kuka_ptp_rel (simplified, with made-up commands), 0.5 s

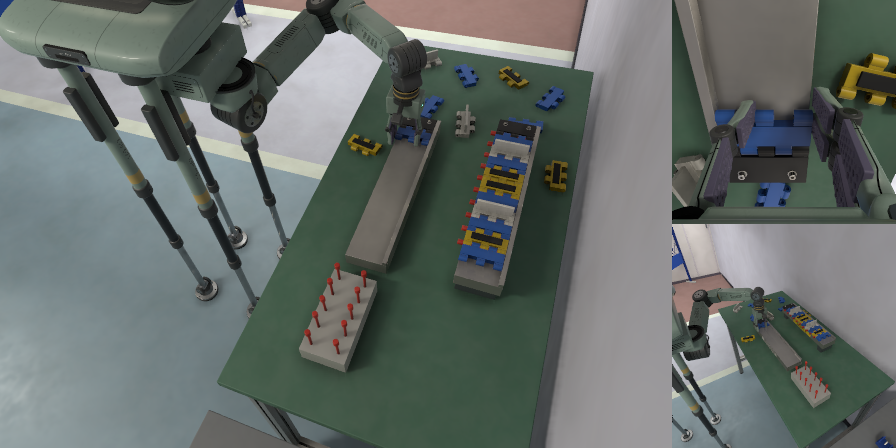R joints -74 103 76 113 72 97 48, 640 110 56, 0 -1 -100, -100 0 0, 53. Torso joints 587. Base. Camera 910 -823 1035, -28 51 -81, 93 37 -9

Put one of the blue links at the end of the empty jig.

PTP_REL {A1 0.10, A2 -0.02, A3 0.09, A4 -0.12, A5 0.07, A6 -0.03, A7 0.05}
GRIP(67.9)
